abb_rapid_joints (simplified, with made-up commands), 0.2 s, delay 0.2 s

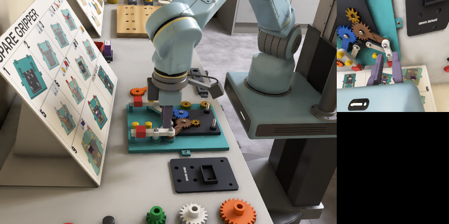R joints -44 43 5 69 -26 81 25, 486 448 923, 0 0 -100, -1 100 0, 20. Torso joints 416. Camera 583 1030 1337, -14 -82 -55, -99 12 7
MoveAbsJ [-43.8,42.7,5.0,69.2,-26.4,80.5,25.4], v10, fine, tool0;
g_MoveTo 20.2;
Set_torso [416.0];

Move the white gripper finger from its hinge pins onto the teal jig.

MoveAbsJ [-43.3,42.5,4.9,69.7,-26.4,80.3,25.0], v10, fine, tool0;
